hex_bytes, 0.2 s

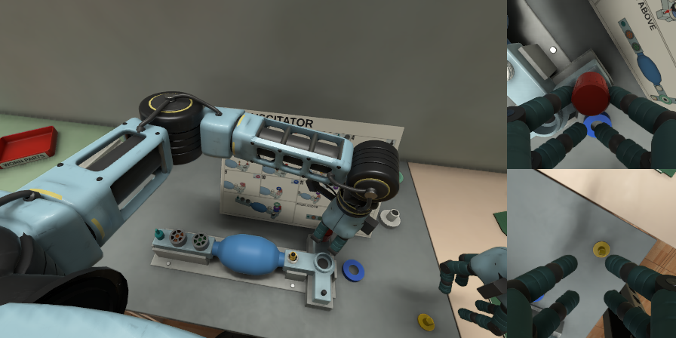R 354 453 97, 0 100 0, 32 0 -95, 23, tips 19 -20 131, 19 20 131, -19 20 131, -19 -20 131. L 168 492 221, -1 100 0, 71 0 70, 25, tips 19 20 131, 19 -21 131, -19 -12 129, -19 11 128. Base. Camera 585, 0 77 64, 100 0 0

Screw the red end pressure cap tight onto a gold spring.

800800800800800800CA88008008008008008008008008008008008008107A57FE7F4805D09E7D800800800800800800800800800800800800800800800
